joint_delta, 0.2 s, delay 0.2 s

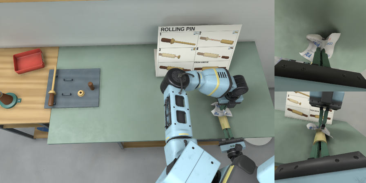R joints 58 12 -103 97 -45 -51 -105, 387 146 41, 71 68 -19, 69 -62 36, 7. L joints 89 43 -94 93 90 -75 -88, 460 213 57, -14 -14 -98, 69 -73 1, 3. Torso joints 490. Base. Camera -76 362 1097, 29 23 -93, 63 -78 0

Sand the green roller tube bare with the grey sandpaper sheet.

R490504512500492508531515 L504496484593472510602503 B500500500
